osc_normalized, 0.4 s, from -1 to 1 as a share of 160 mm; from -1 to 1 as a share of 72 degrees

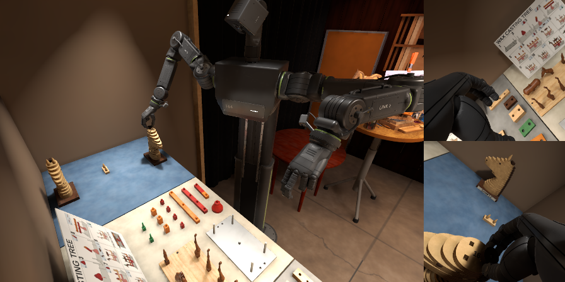R 145 -561 225, 0 0 -100, 87 -49 0, 16, tips 10 26 104, 20 54 105, 4 55 105, -9 36 47, -18 35 43. L 503 299 420, 0 0 -100, -92 39 0, 53, tips 12 -7 105, 20 -72 105, 5 -72 105, -8 -33 55, -18 -33 50. Base. Camera 947 326 789, -74 -44 -51, -50 87 -2

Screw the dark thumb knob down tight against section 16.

[0.001, 0.003, -0.005, 0.000, 0.001, -0.049, 0.98, 0.009, 0.001, -0.001, 0.000, 0.000, 0.000, 0.001, -0.008, -0.004, 0.000, 0.000, 0.000, 0.000, 0.000, 0.000, 0.003, 0.001, -0.001, 0.000, 0.000, 0.000, -0.31, 0.000, 0.000, 0.000, 0.000, 0.000, 0.000, 0.000, 0.000, 0.000, 0.000, 0.000, 0.000, 0.000, 0.000, 0.000, 0.000, 0.000, 0.000]
